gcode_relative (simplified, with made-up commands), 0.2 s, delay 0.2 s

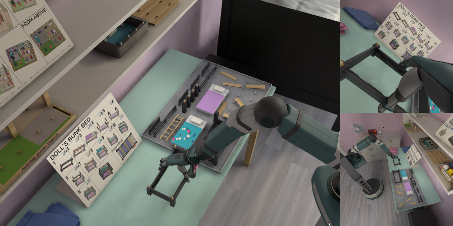R 595 -310 120, 4 6 -100, 80 -61 0, 96, tips 16 -15 122, 22 112 121, 4 109 125. Base. Camera 739 561 1508, -10 -65 -75, -99 16 -1

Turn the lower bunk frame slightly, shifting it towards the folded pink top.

G91 G1 X0.0 Y0.0 Z0.0 A0.0 B0.0 C0.0 S95.6
M100 (thumb) 0.1 -1.0 -0.1
M100 (index) 0.7 -1.8 0.0
M100 (base) 32.3 0.6 2.0
